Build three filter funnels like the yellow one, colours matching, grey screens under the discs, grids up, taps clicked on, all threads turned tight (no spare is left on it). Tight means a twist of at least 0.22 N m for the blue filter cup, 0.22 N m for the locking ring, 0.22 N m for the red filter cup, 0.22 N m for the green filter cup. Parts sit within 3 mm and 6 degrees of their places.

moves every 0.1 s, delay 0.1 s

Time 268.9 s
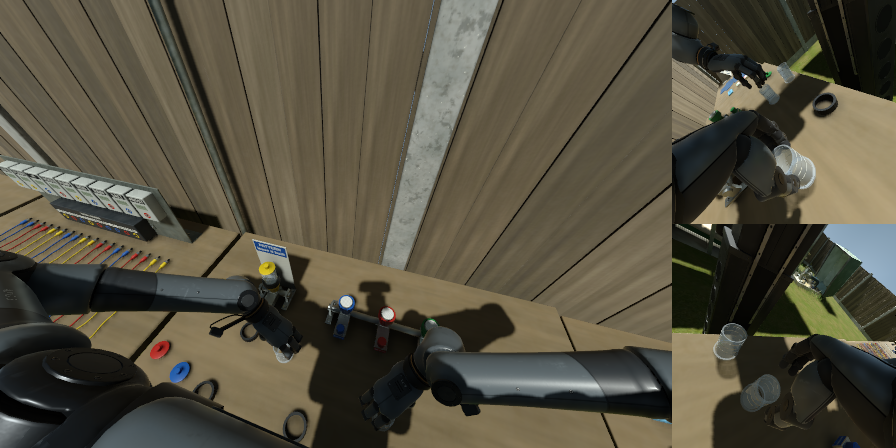C543 R531671269500600500411500454057t517510624i527583625m506583624r484584621e617569258 L463673305500600500411500546040t517481624i526426625m506425624r485431621e386566286

R500503497499498500500t499500500i500501500m500501500 L532468521499496500500
Ri500501500 L536470523499496500500
R500500501 L537473524500496500500
L539476524500496500500
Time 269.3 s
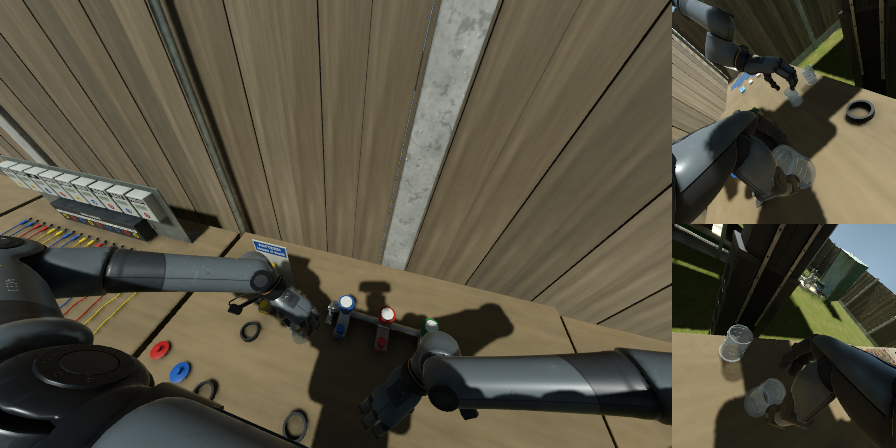C543 R530673267500600500413500451057t516510624i527583625m506584624r484584621e616571258 L476659314500600500409500541040t517481624i526426625m506425624r485431621e388565290

L540479526500496499500e518511522
L541484526500495499500e522514523
L541489527500495500500e526516524
L541493527500496500500e529516524
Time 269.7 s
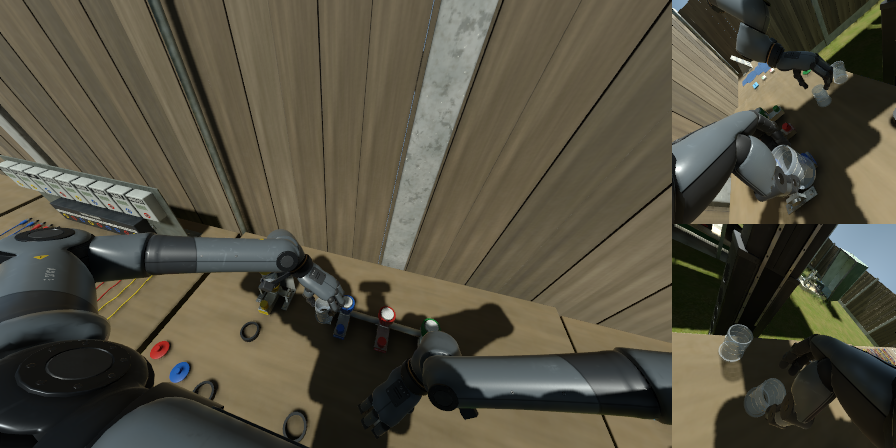C543 R530673267500600500413500452057t516510624i527584625m506584624r484584621e616571258 L494651325500600500406500535040t517481624i526426625m506425624r485431621e396570299

L538497525500497499500
L530502518500497499500
L519507512501498500500
L508506506501499500500
